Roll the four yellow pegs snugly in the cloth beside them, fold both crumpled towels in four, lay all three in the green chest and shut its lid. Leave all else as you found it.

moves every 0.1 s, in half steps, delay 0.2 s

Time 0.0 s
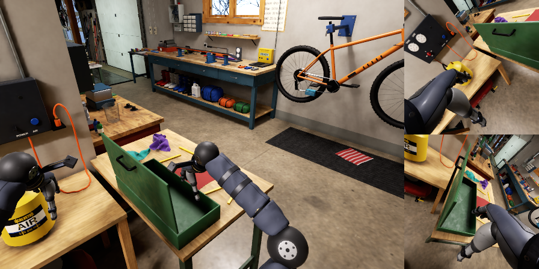C528 R491639418500600500456500590096t515488623i521606624m504606625r487607622l472604602e553626346 L392622383500600500545500410096t515512623i521394624m504394625r487393622l472396602e383622299

hold
R500498500 L500498500
R500492500e500492500 L500492500e500492500
R500482500e500482500 L500482500e498482500
R500474498e500474500 L500474498e498474498
R500468498e500468500 L500468498e498468498
R500460500e500462500 L500460500e500462500
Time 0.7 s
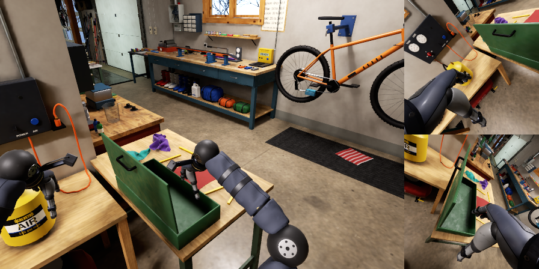C528 R491636418500600500456500590096t515488623i521606624m504606625r487607622l472604602e553623346 L392619383500600500544500410096t515512623i521394624m504394625r487393622l472396602e383618299

R500452500e498456500 L500454500e504456502
R500446500e494454501 L500448500e511456505
R500450500e496454500 L500450500e511458505
R500458498e498458500 L500456500e502458502
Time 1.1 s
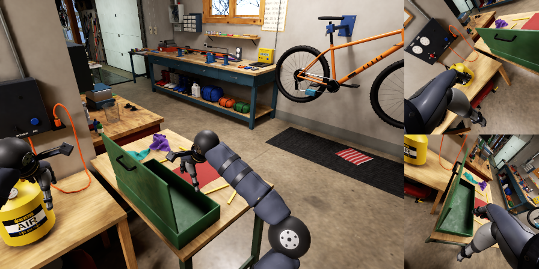C528 R491626418500600500456500590096t515488623i521606624m504606625r487607622l472604602e552614346 L392609383500600500545500410096t515512623i521394624m504394625r487393622l472396602e385609300

R500460500e502460500 L500460500e498458498
R500458500e500458500 L500458500e498458498
R500458500e500458500 L500458498e500458500
R500460498e500460500 L500460498e498460500
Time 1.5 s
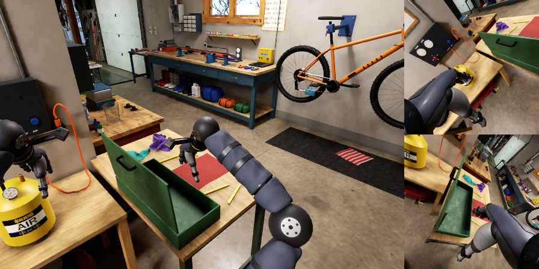C528 R491617418500600500456500590096t515488623i521606624m504606625r487607622l472604602e552604346 L392601383500600500545500410096t515512623i521394624m504394625r487393622l472396602e385600300

R500460498e500460500 L500458500e500460500
R500460500e500458500 L500460500e500458500
R500460500e500460500 L500462500e498458498
R500458500e500460500 L498458500e500460500
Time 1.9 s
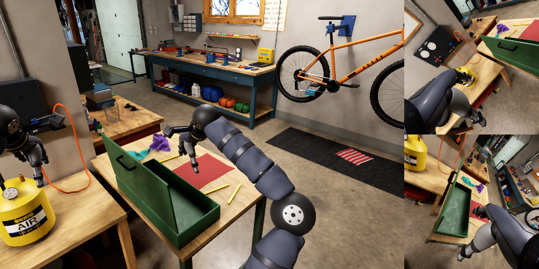C528 R491607418500600500456500590096t515488623i521606624m504606625r487607622l472604602e552595346 L392590383500600500544500410096t515512623i521394624m504394625r487393622l472396602e385591300

R500458500e500458500 L500458500e500460500
R500460500e500458500 L500460500e498458500
R500460500e500458500 L500458500e498458500
R500456500e500458500 L500456500e502458500
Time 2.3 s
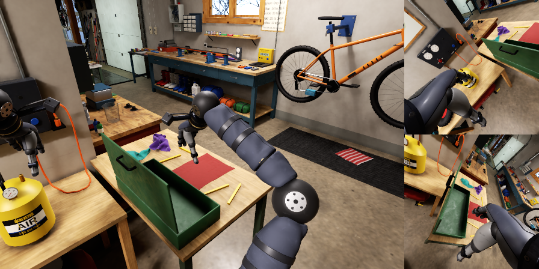C528 R491600418500600500456500590096t515488623i521606624m504606625r487607622l472604602e552586346 L392583383500600500544500410096t515512623i521394624m504394625r487393622l472396602e385582300

R500458498e500458500 L500458500e500458500
R500458498e500458500 L500458498e498458498
R500458500e500458500 L500458498e500458498
R500458500e500458500 L500458500e500458500
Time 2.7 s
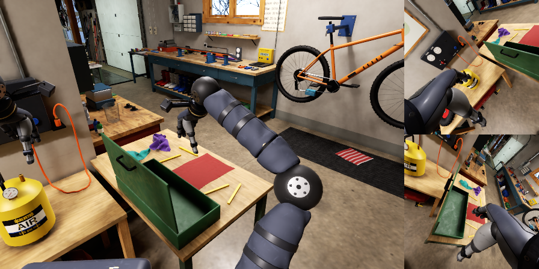C528 R491589418500600500456500590096t515488623i521606624m504606625r487607622l472604602e552577346 L392572383500600500544500410096t515512623i521394624m504394625r487393622l472396602e385573300

R500460500e500458500 L500458500e498458500
R500458500e500458500 L500458500e500458500
R500460500e500460500 L500460500e498458498
R500458498e500458500 L500458500e500458500
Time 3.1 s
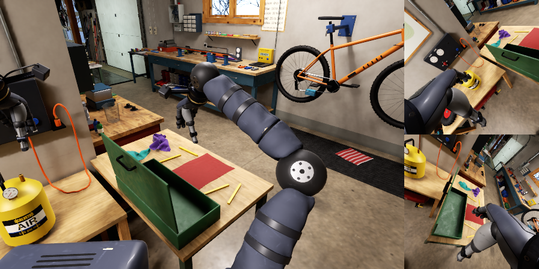C528 R491580418500600500456500590096t515488623i521606624m504606625r487607622l472604602e552568346 L392563383500600500545500410096t515512623i521394624m504394625r487393622l472396602e385564300

R500458498e500458500 L500458498e498458500
R500458500e500458500 L500458498e498458500
R500460500e500458500 L500460500e498458498
R500464500e502460502 L500464500e494458497
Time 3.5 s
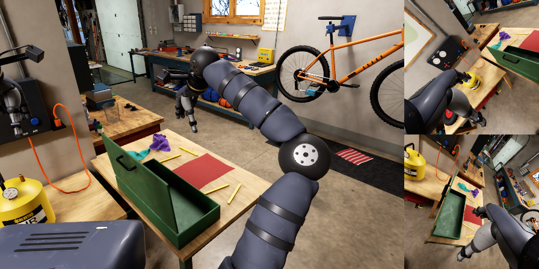C528 R491572418500600500456500590096t515488623i521606624m504606625r487607622l472604602e552559346 L392555383500600500545500410096t515512623i521394624m504394625r487393622l472396602e385555300

R500470500e506464501 L500472500e487462495
R500480500e504476500 L500480500e492474497
R500488500e500488500 L500488500e498488498
L498496500
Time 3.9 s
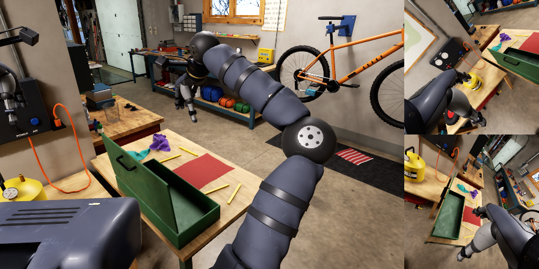C528 R491565418500600500456500590096t515488623i521606624m504606625r487607622l472604602e553552346 L392548383500600500544500410096t515512623i521394624m504394625r487393622l472396602e383547299

hold
hold
hold
hold
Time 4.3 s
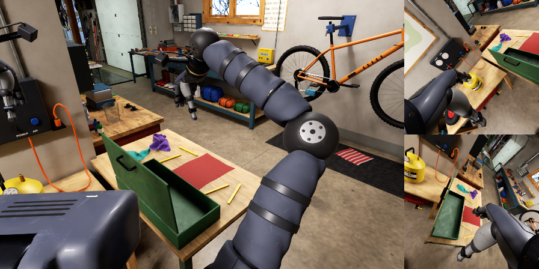C528 R491565418500600500456500590096t515488623i521606624m504606625r487607622l472604602e553551346 L392548383500600500545500410096t515512623i521394624m504394625r487393622l472396602e383547299

B500500497
B500500490
B500500481
B500500473
L506498501 B500500466
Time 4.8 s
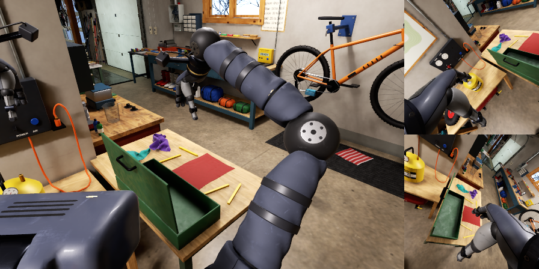C528 R494564417500600500458500591096t515488623i521606624m504606625r487607622l472604602e555551344 L395548385500600500542500409096t515512623i521394624m504394625r487393622l472396602e384547302

R504500500 B500500458
B500500451
R502498498 B500500445
R502498498 B500500439
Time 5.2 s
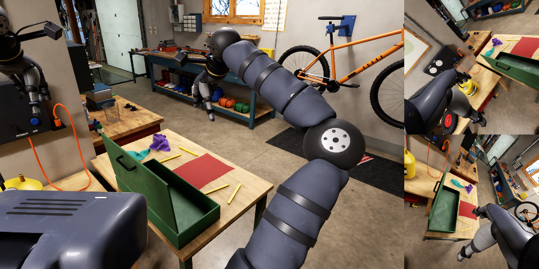C528 R510565414500600500468500595096t515488623i521606624m504606625r487607622l472604602e564551333 L408547392500600500533500405096t515512623i521394624m504394625r487393622l472396602e389547312

B500500434
B500500429
B500500425
R502500498 B500500421
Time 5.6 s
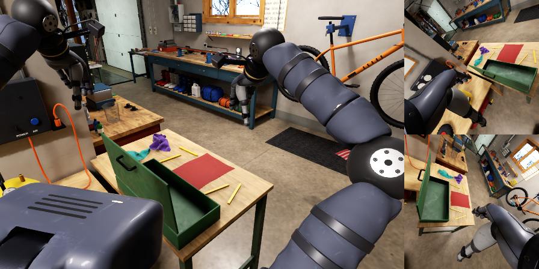C528 R537564404500600500486500599096t515488623i521606624m504606625r487607622l472604602e575551313 L432547402500600500514500401096t515512623i521394624m504394625r487393622l472396602e400547327

L502498498 B500500419
B500500418
R500498498 B500500417
L500500498 B500500416
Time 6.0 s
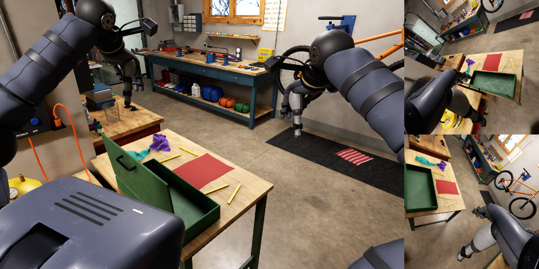C528 R568565384500600500510500600096t515488623i521606624m504606625r487607622l472604602e583551286 L466547407500600500490500400096t515512623i521394624m504394625r487393622l472396602e416547342

B500500417
B500500419
B500500422
B500500425
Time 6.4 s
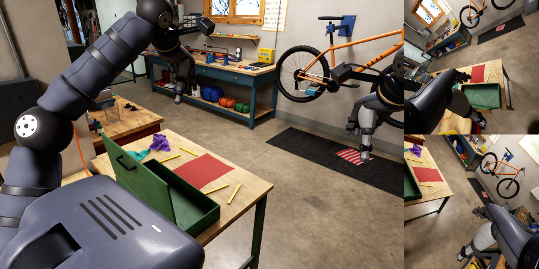C528 R594564356500600500534500594096t515488623i521606624m504606625r487607622l472604602e585551258 L501547403500600500466500406096t515512623i521394624m504394625r487393622l472396602e437547353

B500500430
B500500434
B500500440
B500500445
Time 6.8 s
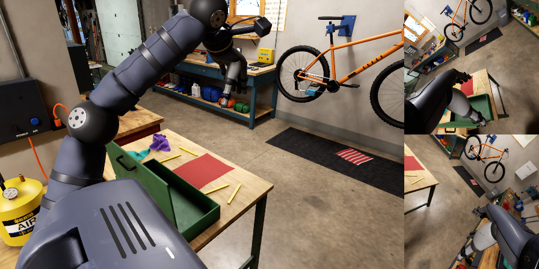C528 R612564323500600500556500583096t515488623i521606624m504606625r487607622l472604602e580551233 L533547391500600500444500417096t515512623i521394624m504394625r487393622l472396602e456547358

L496500502 B500500452
R498500502 B500500459
B500500467
B500500475
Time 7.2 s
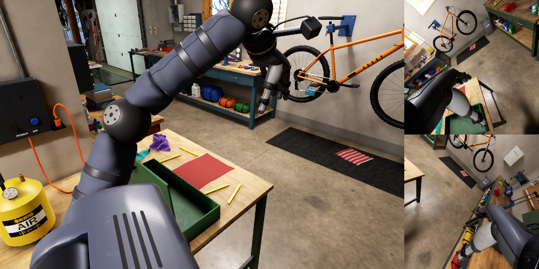C528 R619564301500600500568500574096t515488623i521606624m504606625r487607622l472604602e574551217 L551547381500600500432500426096t515512623i521394624m504394625r487393622l472396602e470547359

R498498504 B500500483
L496500502 B500500491
R496500504
hold
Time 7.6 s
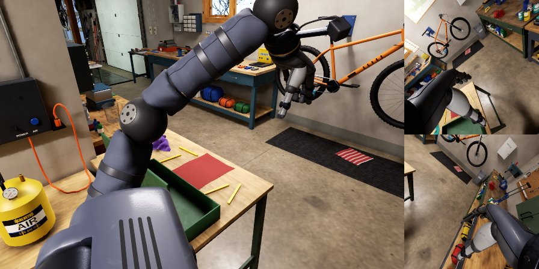C528 R621564293500600500572500570096t515488623i521606624m504606625r487607622l472604602e571551212 L557547376500600500428500430096t515512623i521394624m504394625r487393622l472396602e475547359

L498498502
hold
hold
hold
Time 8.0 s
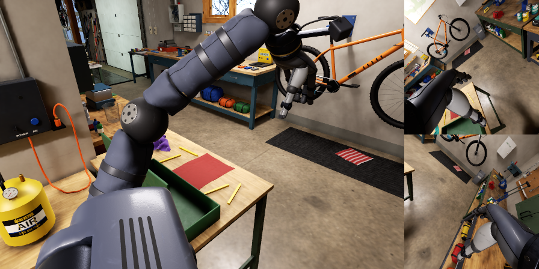C528 R620564293500600500572500570096t515488623i521606624m504606625r487607622l472604602e571551212 L557547377500600500428500430096t515512623i521394624m504394625r487393622l472396602e475547359

B501500500
B504500500
B507500500
B512500500
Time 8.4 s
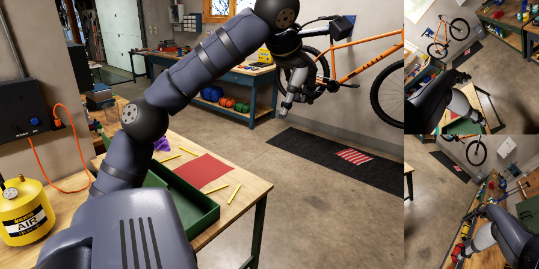C528 R620564293500600500572500570096t515488623i521606624m504606625r487607622l472604602e571551212 L557547376500600500428500430096t515512623i521394624m504394625r487393622l472396602e475547360

B516500499
B520500499
B523500499
B528500500
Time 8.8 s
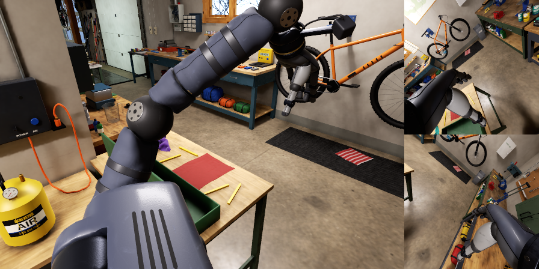C528 R625564298500600500572500570096t515488623i521606624m504606625r487607622l472604602e576551217 L562547381500600500428500430096t515512623i521394624m504394625r487393622l472396602e480547364

B532500500
B535500500
B538500499
B542500499
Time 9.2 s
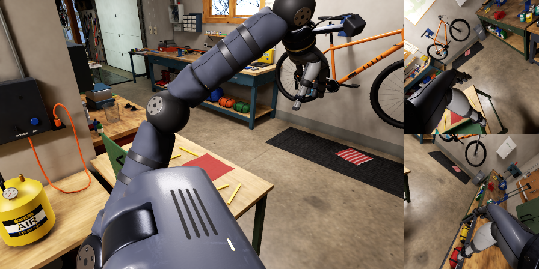C528 R633564305500600500572500570096t515488623i521606624m504606625r487607622l472604602e585551226 L570547389500600500428500430096t515512623i521394624m504394625r487393622l472396602e489547373

B545500499
B548500499
B552500499
B555500499
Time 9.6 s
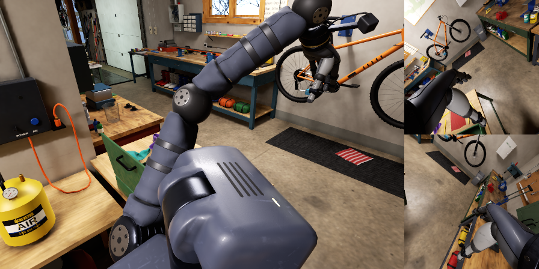C528 R649564320500600500572500569096t515488623i521606624m504606625r487607622l472604602e599551239 L586547403500600500428500431096t515512623i521394624m504394625r487393622l472396602e504547387

B557500499
B560500499
B562500499
B564500499
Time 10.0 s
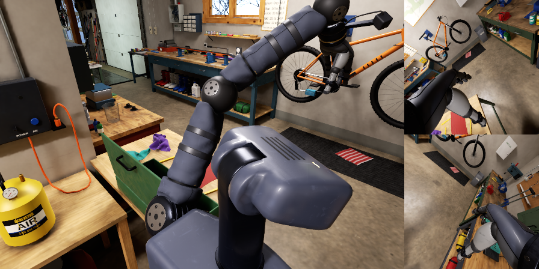C528 R664564335500600500572500569096t515488623i521606624m504606625r487607622l472604602e617551256 L601547418500600500428500431096t515512623i521394624m504394625r487393622l472396602e522547404

B567500499
B569500499
B570500499
B571500499
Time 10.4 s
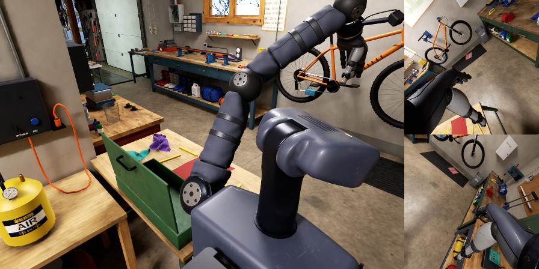C528 R685564354500600500572500569096t515488623i521606624m504606625r487607622l472604602e637551275 L622547437500600500428500431096t515512623i521394624m504394625r487393622l472396602e543547424

B573500499
B574500499
B575500499
B575500498
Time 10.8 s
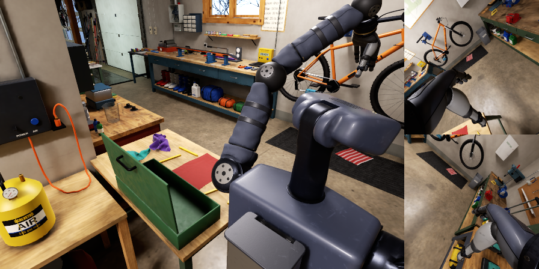C528 R708564375500600500573500569096t515488623i521606624m504606625r487607622l472604602e660551297 L645547459500600500427500431096t515512623i521394624m504394625r487393622l472396602e566547446

B576500498
B576500499
B576500499
B575500499
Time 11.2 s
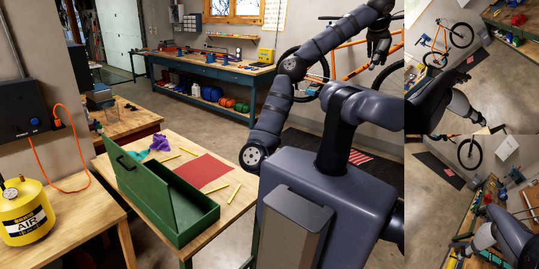C528 R735564400500600500573500568096t515488623i521606624m504606625r487607622l472604602e684551319 L673547484500600500427500431096t515512623i521394624m504394625r487393622l472396602e590547468

B575500498
B574500499
B573500499
B572500499
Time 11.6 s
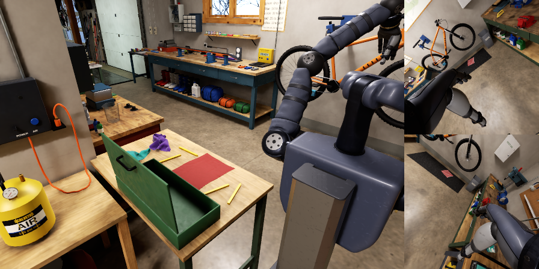C528 R756564419500600500573500568096t515488623i521606624m504606625r487607622l472604602e707551341 L694547503500600500427500432096t515512623i521394624m504394625r487393622l472396602e614547490

B571500498
B570500499
B568500499
B566500499
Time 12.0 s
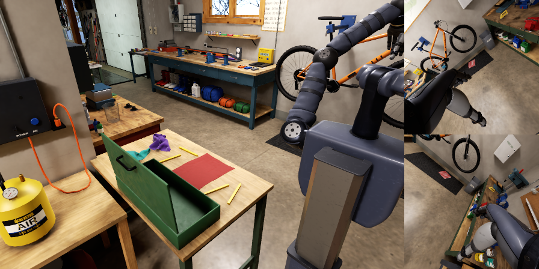C528 R779565440500600500573500568096t515488623i521606624m504606625r487607622l472604602e730551362 L717547524500600500427500432096t515512623i521394624m504394625r487393622l472396602e637547511

B563500499
B561500499
B559500499
B557500499
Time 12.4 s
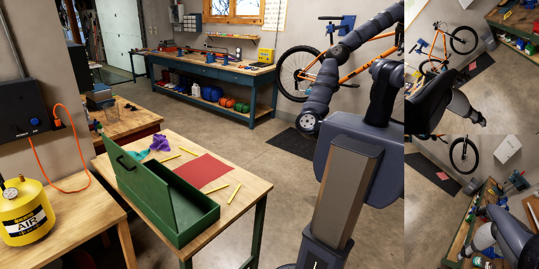C528 R800565459500600500573500568096t515488623i521606624m504606625r487607622l472604602e750551380 L738547543500600500427500432096t515512623i521394624m504394625r487393622l472396602e658547530

B553500499
B550500499
B547500499
B544500499
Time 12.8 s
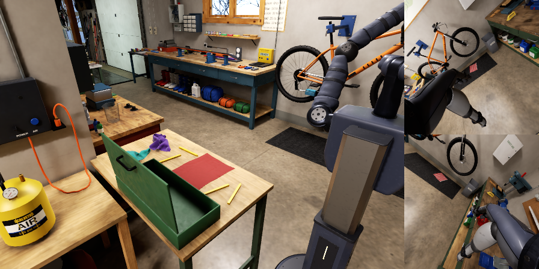C528 R817565475500600500574500568096t515488623i521606624m504606625r487607622l472604602e767551396 L756547560500600500426500432096t515512623i521394624m504394625r487393622l472396602e675547546

B541500499
B537500499
B533500500
B530500500
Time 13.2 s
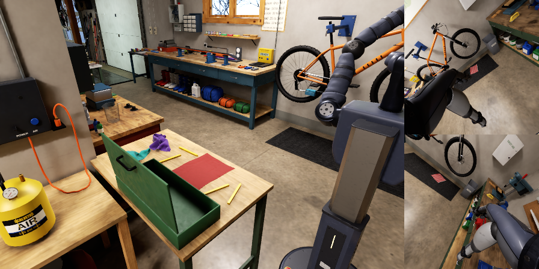C528 R831565487500600500574500567096t515488623i521606624m504606625r487607622l472604602e780551408 L770547572500600500426500433096t515512623i521394624m504394625r487393622l472396602e689547558

B526500500
B522500499
B518500500
B514500500
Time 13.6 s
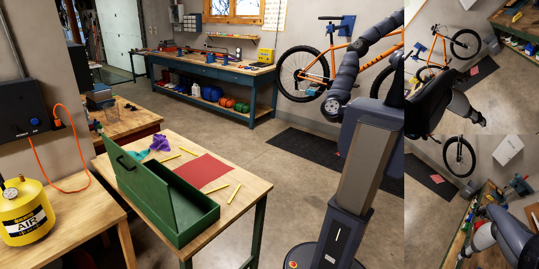C528 R840565495500600500574500567096t515488623i521606624m504606625r487607622l472604602e789551416 L780547580500600500426500433096t515512623i521394624m504394625r487393622l472396602e698547566

B510500500
B506500500
B503500501
B504500504
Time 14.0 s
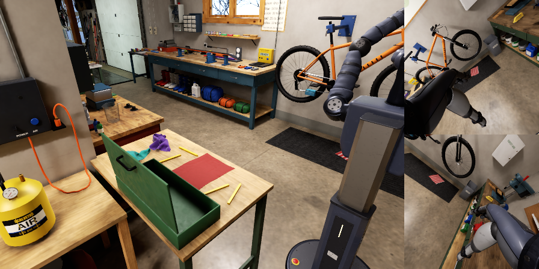C528 R845565499500600500574500567096t515488623i521606624m504606625r487607622l472604602e792551419 L784547584500600500426500433096t515512623i521394624m504394625r487393622l472396602e701547569

B508500510
B514500518
B520500525
L503504512 B526500531
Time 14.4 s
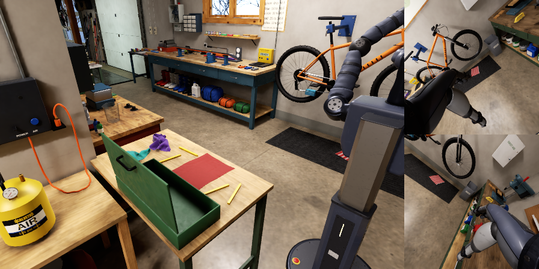C528 R846564504500600500572500569096t515488623i521606624m504606625r487607622l472604602e796551424 L783547587500600500428500431096t515512623i521394624m504394625r487393622l472396602e701547572

R503502510 B531501537
B536501543
B541501548
B546502553
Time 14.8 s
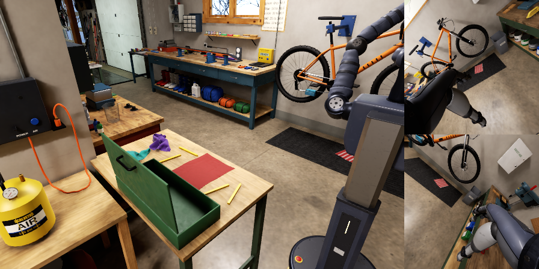C528 R851565526500600500566500576096t515488623i521606624m504606625r487607622l472604602e811551445 L780547604500600500435500424096t515512623i521394624m504394625r487393622l472396602e700547581

B550502561
R499502508 L499502508 B554503564
B557503568
B561504572
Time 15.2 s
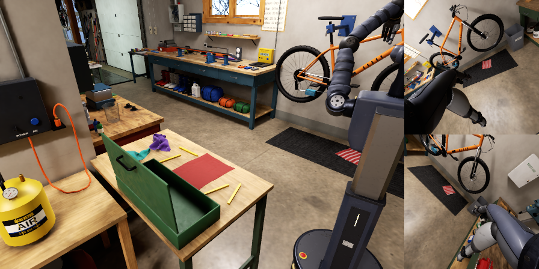C528 R855564566500600500552500585096t515488623i521606624m504606625r487607622l472604602e829551481 L772547631500600500448500415096t515512623i521394624m504394625r487393622l472396602e696547597

B564504576
B566505578
B568505581
B570506582
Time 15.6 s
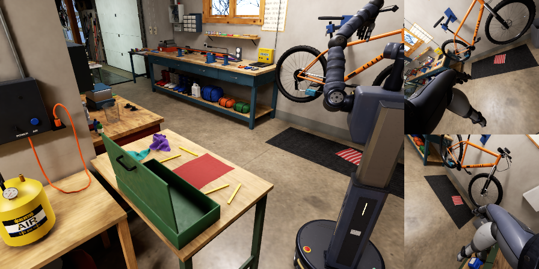C528 R849565620500600500532500595096t515488623i521606624m504606625r487607622l472604602e843551532 L754547665500600500468500405096t515512623i521394624m504394625r487393622l472396602e687547615

R494498503 B571506583
B572506583
B572506583
B572506583
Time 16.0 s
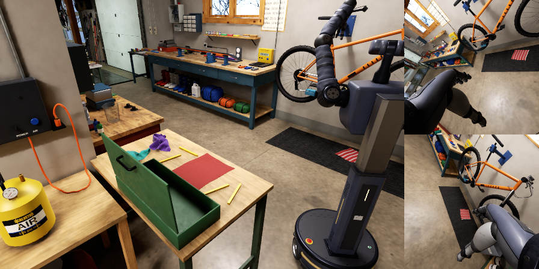C528 R824565685500600500504500600096t515488623i521606624m504606625r487607622l472604602e844551592 L721547701500600500496500400096t515512623i521394624m504394625r487393622l472396602e673547632

B571506582
B570506581
B568506579
B566505576
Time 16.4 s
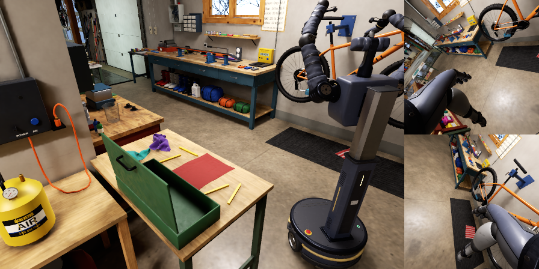C528 R787565735500600500479500598096t515488623i521606624m504606625r487607622l472604602e830551650 L683547724500600500522500402096t515512623i521394624m504394625r487393622l472396602e654547645

B564505572
B561505570
B557504566
R500498496 B553504561
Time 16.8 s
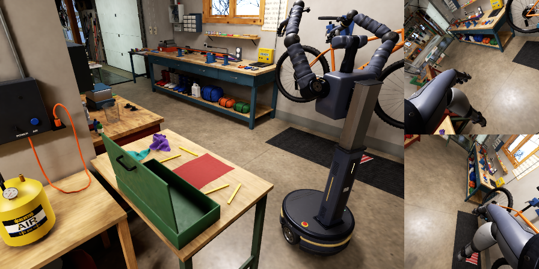C528 R744565771500600500457500590096t515488623i521606624m504606625r487607622l472604602e805551697 L645547737500600500543500410096t515512623i521394624m504394625r487393622l472396602e635547653

B550504557
R503498494 B546503552
B541503545
B535502540
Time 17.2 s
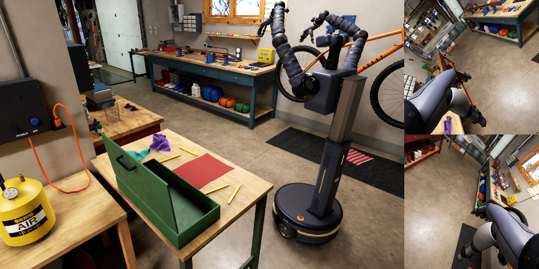C528 R705565791500600500441500581096t515488623i521606624m504606625r487607622l472604602e779551730 L614547740500600500559500419096t515512623i521394624m504394625r487393622l472396602e619547656

L506498495 B530502533
R506496495 B525502525
B520501519
R506498497 B514501512
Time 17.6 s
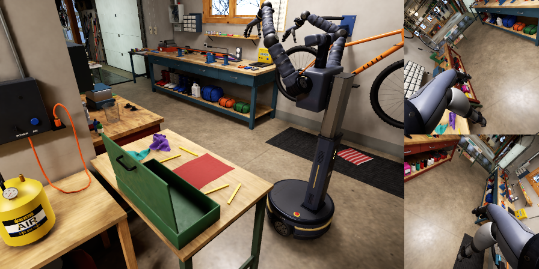C528 R680565799500600500433500574096t515488623i521606624m504606625r487607622l472604602e759551748 L595548739500600500567500426096t515512623i521394624m504394625r487393622l472396602e609547655

L506498501 B508501507
hold
hold
hold
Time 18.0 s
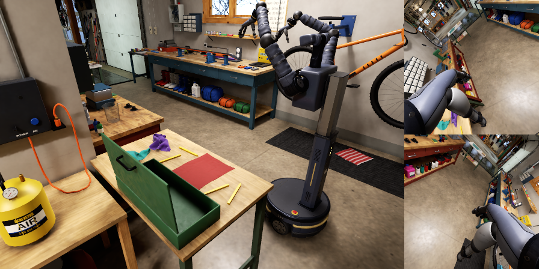C528 R672565803500600500431500572096t515488623i521606624m504606625r487607622l472604602e754551753 L589548740500600500569500428096t515512623i521394624m504394625r487393622l472396602e606547657

hold
hold
hold
hold
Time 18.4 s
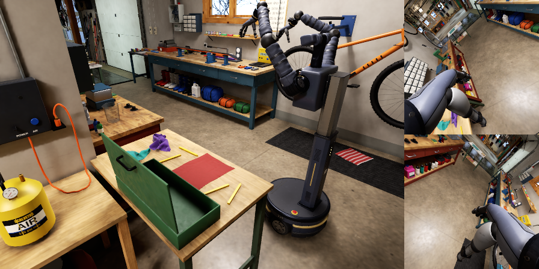C528 R673564802500600500431500572096t515488623i521606624m504606625r487607622l472604602e754551752 L590547739500600500570500428096t515512623i521394624m504394625r487393622l472396602e607547657

hold
hold
hold
B500500501
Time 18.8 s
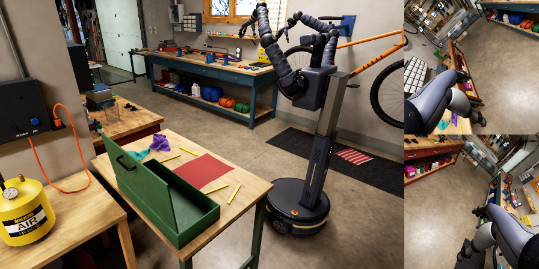C528 R672564802500600500430500572096t515488623i521606624m504606625r487607622l472604602e754551753 L589547739500600500570500428096t515512623i521394624m504394625r487393622l472396602e606547656

B502500504
B505500510
B509500516
B513500522
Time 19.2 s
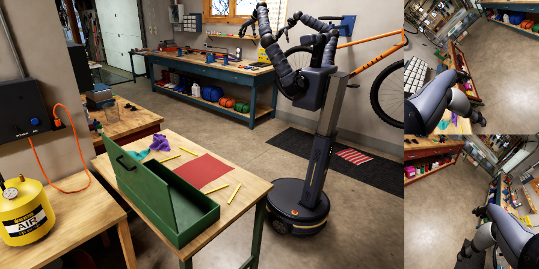C528 R670564802500600500429500570096t515488623i521606624m504606625r487607622l472604602e751551754 L588547737500600500571500430096t515512623i521394624m504394625r487393622l472396602e606547655

B517500528
L494502501 B520500533
R494500501 B522501539
L498500498 B525501545
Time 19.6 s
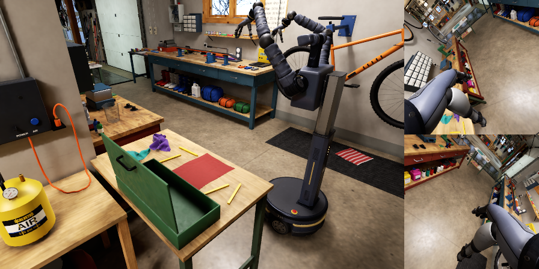C528 R653564803500600500424500565096t515488623i521606624m504606625r487607622l472604602e737551763 L577547732500600500576500435096t515512623i521394624m504394625r487393622l472396602e601547651

L498500496 B528501551
B531501555
B534501561
R496502498 B536502566
